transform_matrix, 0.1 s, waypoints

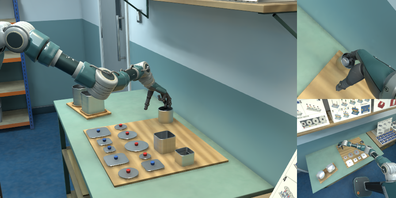R 451 -654 917, -1 6 -100, 52 -85 -5, 96, tips 15 -12 123, 21 106 124, 4 92 123, -13 106 122, -21 37 55. Base. Camera -1221 -682 1510, 95 4 -32, 3 -100 -2
matrix: 0.852 0.524 -0.005 0.451 0.523 -0.850 0.061 -0.654 0.027 -0.054 -0.998 0.917; gripper: 0.096; thumb: 0.015 -0.012 0.123; index: 0.021 0.106 0.124; middle: 0.004 0.092 0.123; ring: -0.013 0.106 0.122; little: -0.021 0.037 0.055
base: 0.000 0.000 0.000

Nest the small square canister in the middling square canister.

matrix: 0.852 0.524 -0.008 0.447 0.523 -0.850 0.064 -0.696 0.027 -0.058 -0.998 0.969; middle: 0.004 0.091 0.125; ring: -0.014 0.106 0.122
